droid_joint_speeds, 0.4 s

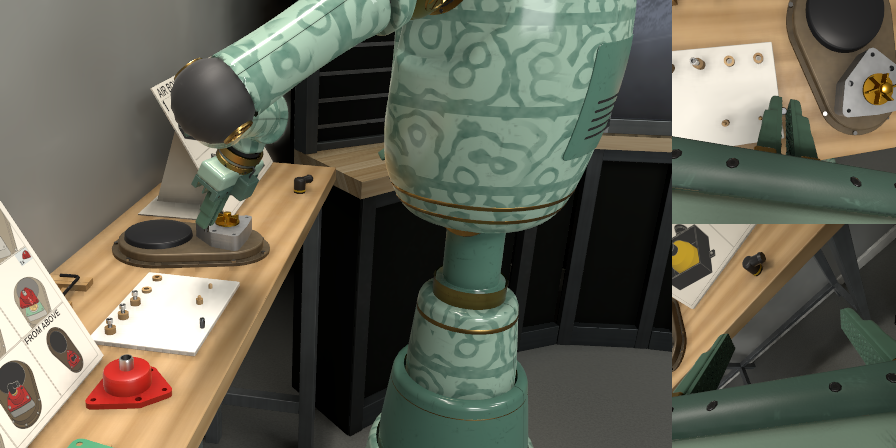R joints -27 65 -25 119 -16 -23 -75, 324 -306 954, 73 29 -62, 4 -92 -39, 110. L joints 32 63 -72 128 43 -83 -77, 355 272 978, 47 5 -88, 9 -100 0, 6. Torso joints 502. Base. Camera -426 1113 1422, 50 -79 -37, -84 -55 4

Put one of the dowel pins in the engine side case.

[0.00, 0.00, 0.00, 0.00, 0.00, 0.00, 0.00, 0.00, 0.31, -0.62, -0.02, -0.42, 0.25, -0.17, -0.35, 1.00, 0.000, 0.000, 0.000, 0.000]
